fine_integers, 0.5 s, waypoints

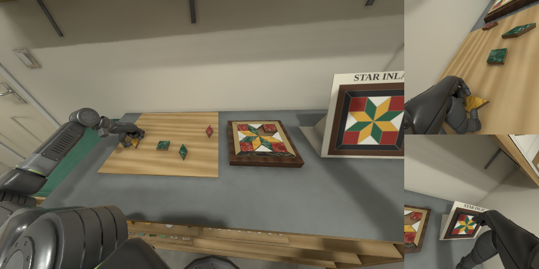R 599 -116 1229, 0 0 -100, 100 0 0, 96, tips 15 -12 123, 21 106 124, 4 106 125, -13 107 122, -28 104 102. L 302 616 854, 0 0 -100, -99 14 0, 18, tips 17 -23 107, 17 -68 107, 7 -44 71, -10 -40 63, -21 -39 57. Base. Head 36 35. Camera 133 54 1292, 58 48 -66, 58 -81 -8
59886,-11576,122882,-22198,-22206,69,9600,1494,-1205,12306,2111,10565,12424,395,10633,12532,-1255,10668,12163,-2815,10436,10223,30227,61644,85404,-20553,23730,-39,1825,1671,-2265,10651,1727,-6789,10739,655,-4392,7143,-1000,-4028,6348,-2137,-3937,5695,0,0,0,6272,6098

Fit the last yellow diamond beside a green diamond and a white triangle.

59874,-11569,122888,-22192,-22202,81,9600,1492,-1200,12307,2113,10562,12425,393,10631,12533,-1256,10666,12164,-2816,10434,10224,33122,57758,89302,-20105,24127,3,291,1770,-3365,10351,1927,-5589,10339,656,-4397,6562,-992,-4020,5880,-2080,-3967,5295,-1,5,4,6272,6098
